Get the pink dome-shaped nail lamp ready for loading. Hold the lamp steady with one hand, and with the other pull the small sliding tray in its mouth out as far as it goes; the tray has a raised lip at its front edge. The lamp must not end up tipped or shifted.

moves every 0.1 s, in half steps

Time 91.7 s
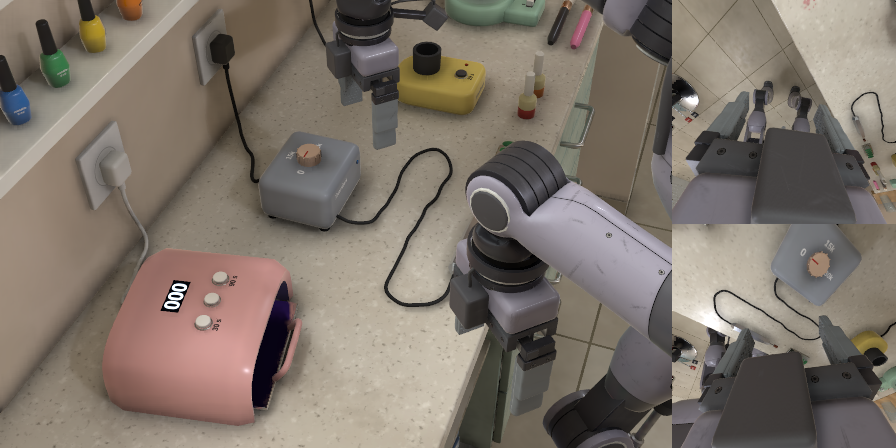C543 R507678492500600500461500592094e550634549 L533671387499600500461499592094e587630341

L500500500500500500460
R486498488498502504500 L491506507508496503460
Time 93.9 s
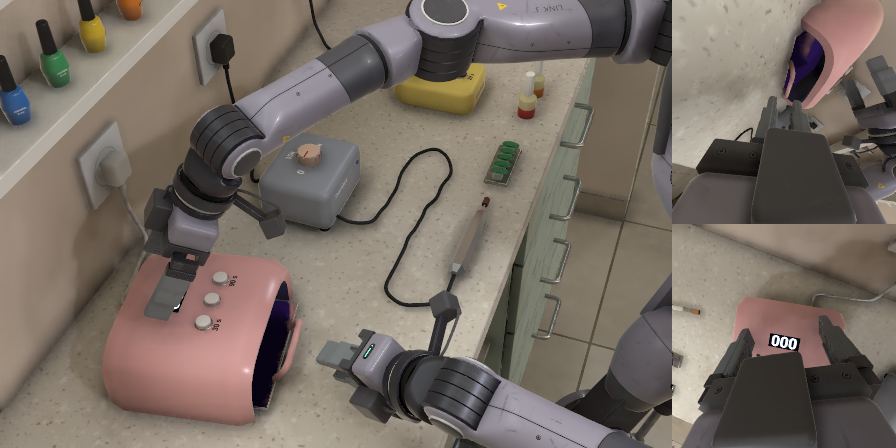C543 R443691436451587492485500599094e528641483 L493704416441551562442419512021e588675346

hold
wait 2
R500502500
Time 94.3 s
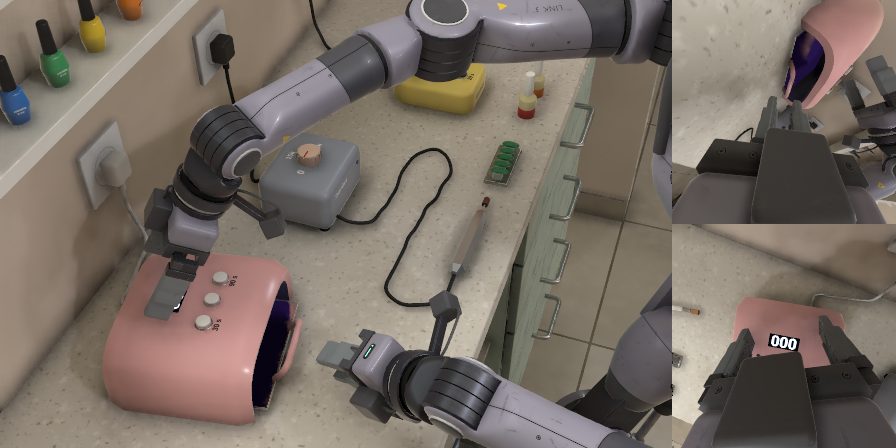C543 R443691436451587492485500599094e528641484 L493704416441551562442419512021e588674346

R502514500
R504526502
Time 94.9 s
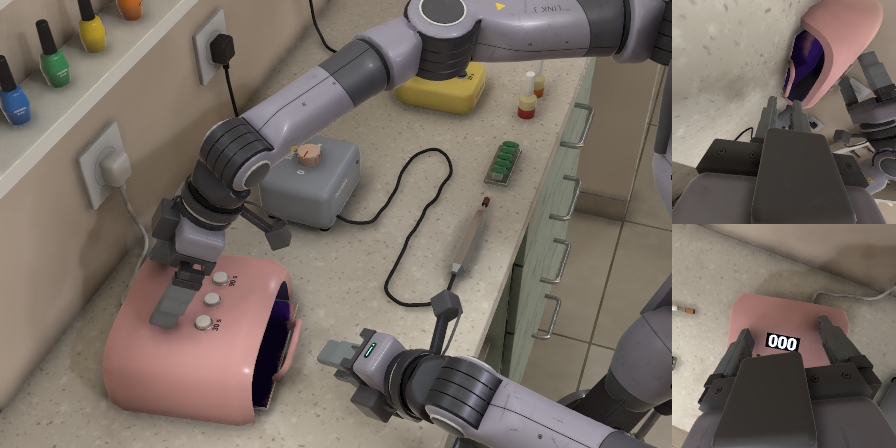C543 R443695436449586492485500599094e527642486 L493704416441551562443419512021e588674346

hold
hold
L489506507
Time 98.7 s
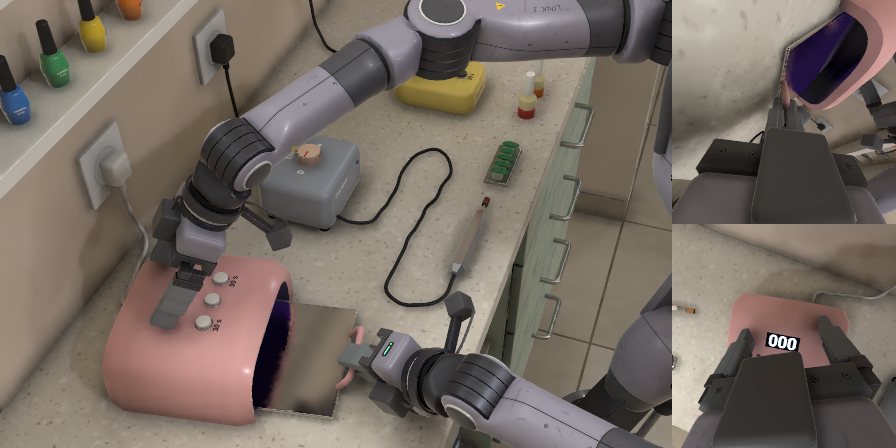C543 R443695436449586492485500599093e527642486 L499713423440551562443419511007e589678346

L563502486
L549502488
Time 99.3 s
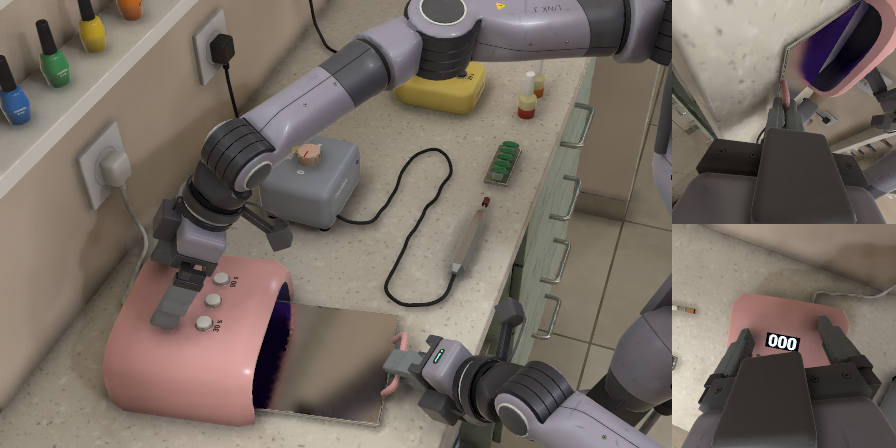C543 R444695436449586492485501599093e527642486 L510713421440551562443419512007e596680338

hold
L498502500500500500500
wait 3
L498502500500500500518
hold
hold
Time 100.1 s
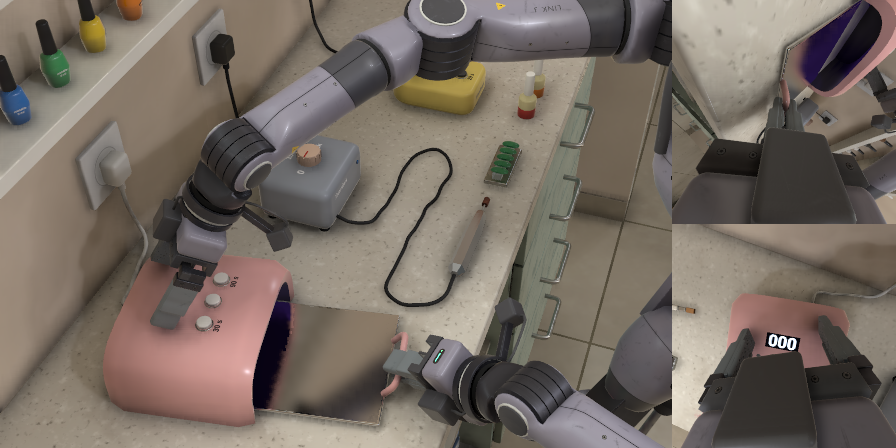C543 R444695436449586492485501599093e527642486 L510713421440551562443419512009e596680338

hold
hold
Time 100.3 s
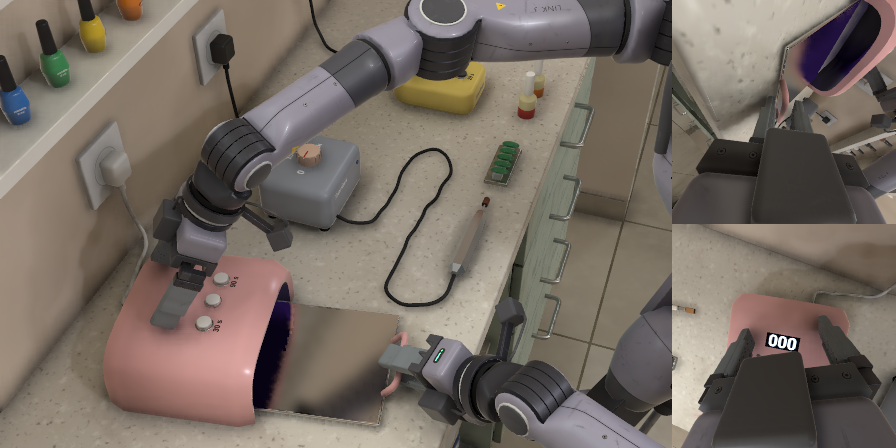C543 R444695436449586492485501599093e527642486 L510713421440550562443418512025e596680338

hold
R500518502 L503500496502500498500
R500504502 L514488486
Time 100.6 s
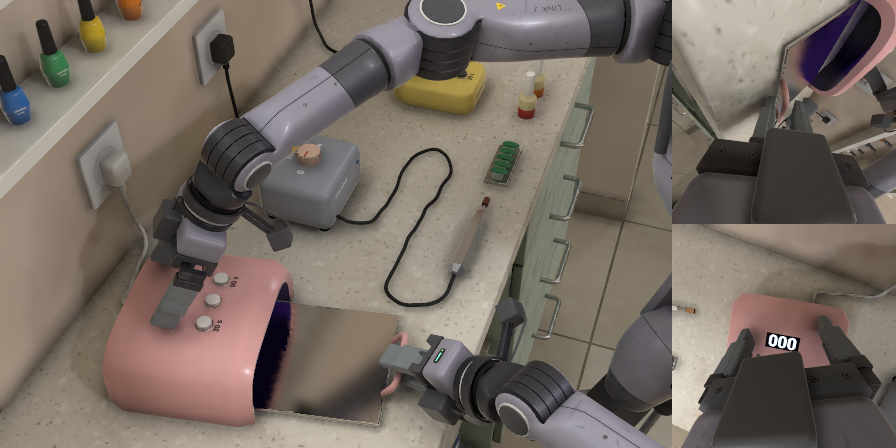C543 R444695436449586492485501599093e527642486 L511713420440550562443419511025e596680338

R504482503 L525472475502500498500
R515448504 L532454466
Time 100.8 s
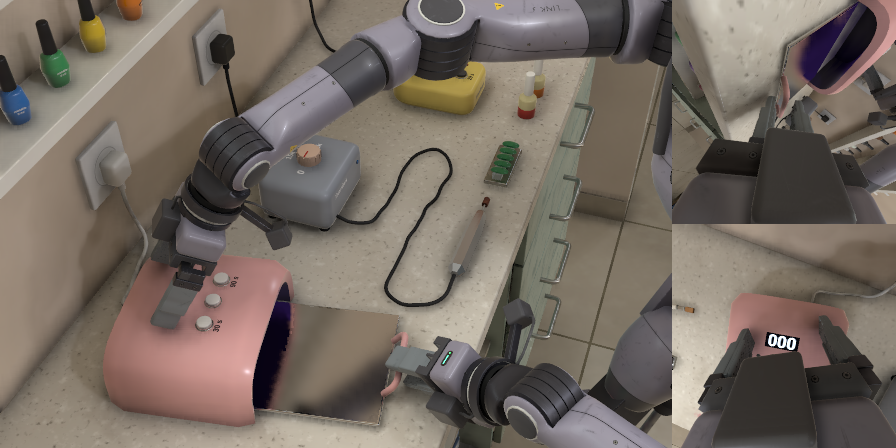C543 R444695436450586492485500599094e527642487 L513711418441551563442419511025e598679334

R527420503 L534442464
R543420505 L530436466
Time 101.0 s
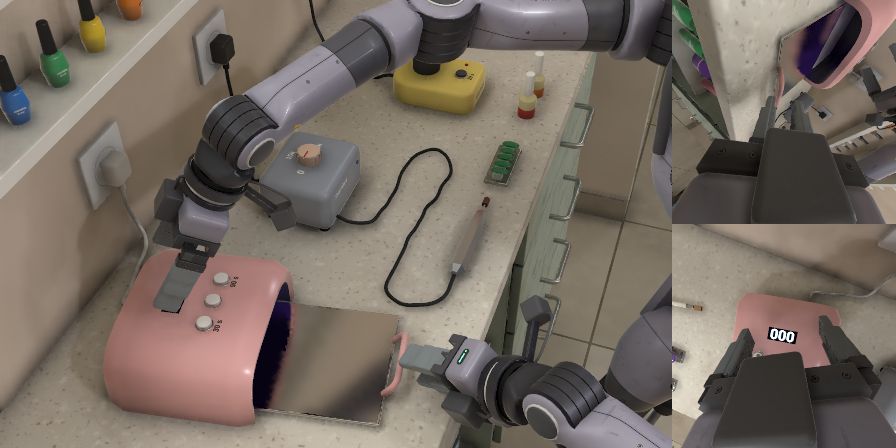C543 R447686437450586492485500599094e527637490 L517704414441550563442419511025e601677330

R549440508 L525444475
R545462509 L518456482
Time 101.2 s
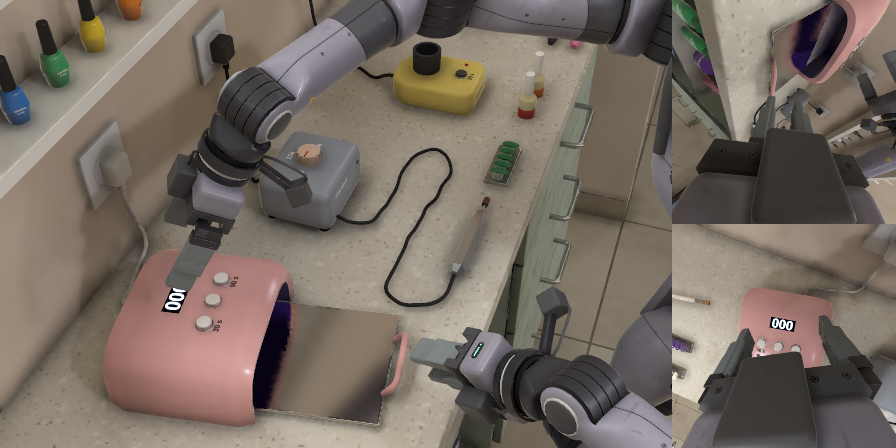C543 R452679438450586492485500599094e528632496 L520698411441550563442419510025e604673326

R533480504 L511474491
L502486496
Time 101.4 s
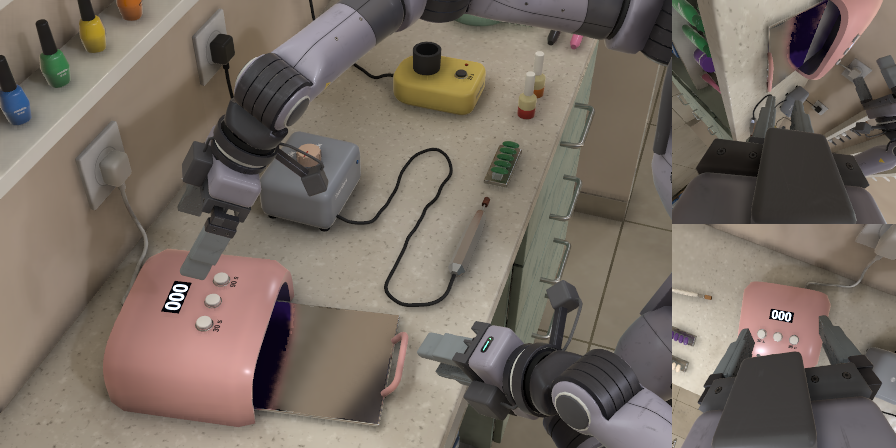C543 R456677438450586493485500599094e528630499 L521695410441551563442419511025e604672325

L500496500
R500502500
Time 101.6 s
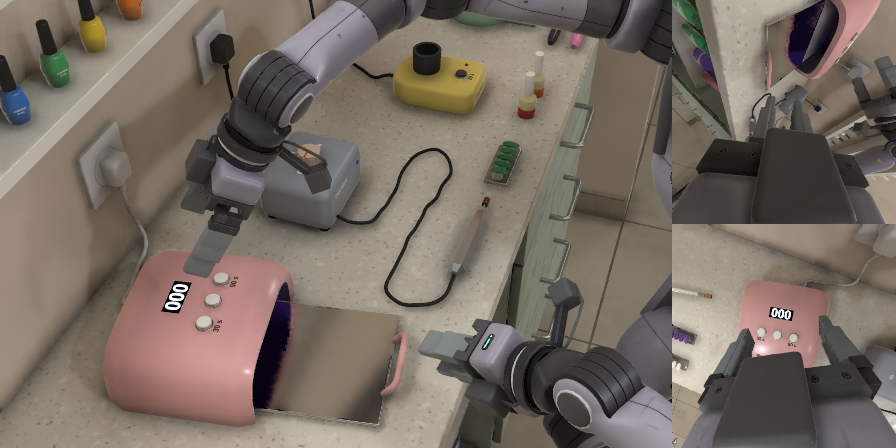C543 R456677438450586493485500599094e528630499 L521694410441551563442419511025e604672325

hold
L500502500
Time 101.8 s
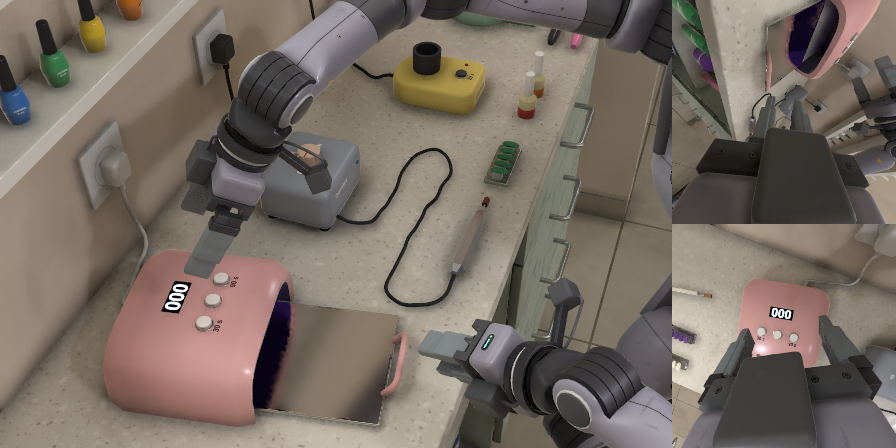C543 R456677438450586493485500599094e528630499 L521694410441550563442419511025e604672324

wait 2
L502500502
hold
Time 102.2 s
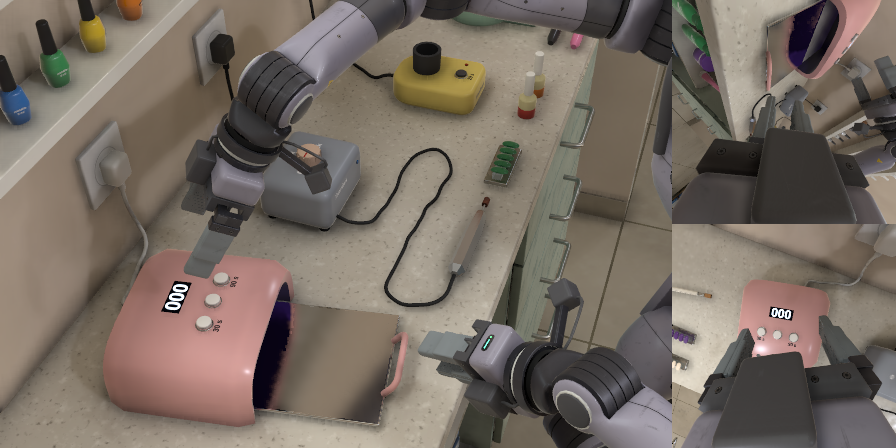C543 R456677438450586493485500599094e528630499 L521694410441550563442419511025e604672325

hold
hold
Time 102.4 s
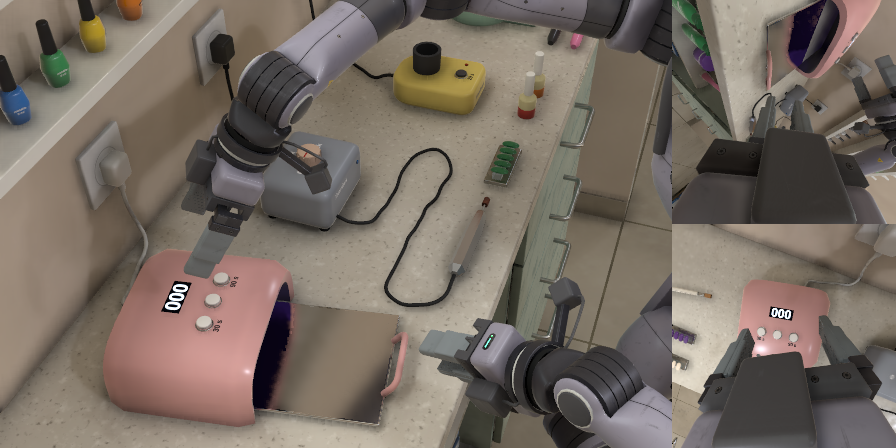C543 R456677438450586493485500599094e528630499 L521694410441550563442419511025e604672324

hold
hold
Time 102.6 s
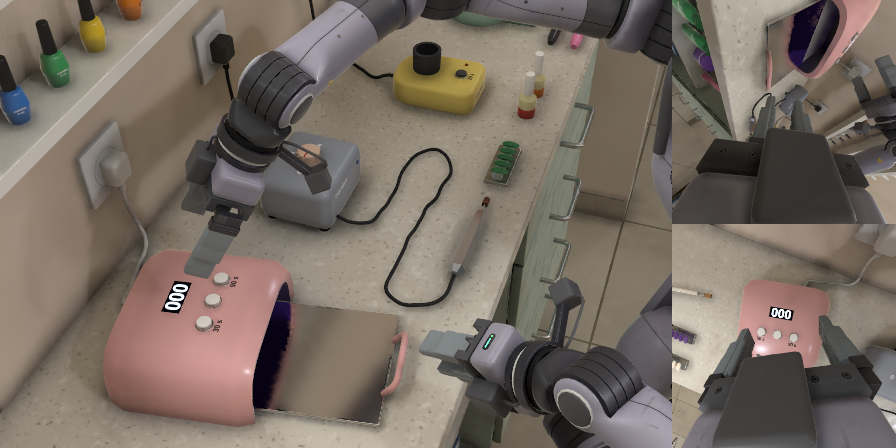C543 R456677438450586493485500599094e528630499 L521694410441550563442419511025e604672324

hold
hold
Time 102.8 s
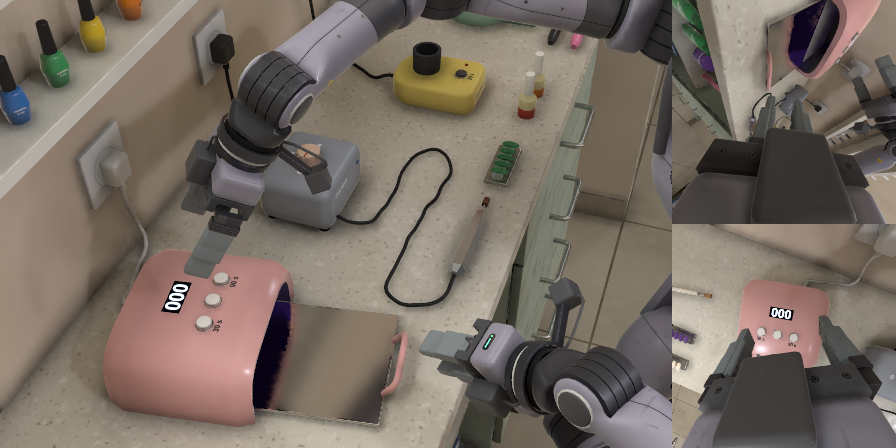C543 R456677438450586493485500599094e528630499 L521694410441550563442419511025e604672324

hold
hold
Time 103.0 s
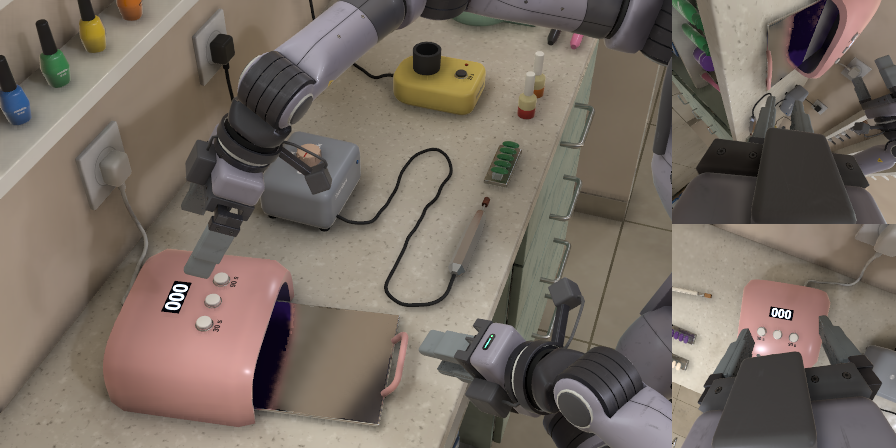C543 R456677438450586493485500599094e528630499 L521694410441550563442419511025e604672324

done
